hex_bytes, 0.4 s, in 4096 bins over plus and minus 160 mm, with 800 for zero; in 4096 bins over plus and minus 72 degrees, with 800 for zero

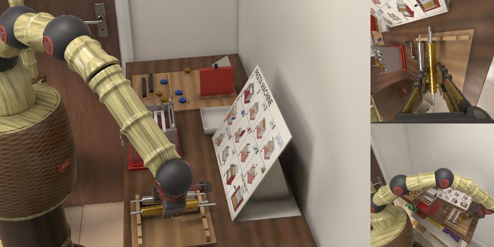R -84 937 1112, -10 79 60, 14 61 -78, 24. Base. Camera 1026, -2 52 85, 100 5 0

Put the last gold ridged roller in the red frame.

80546E7B67FF6E76ABE04800800800
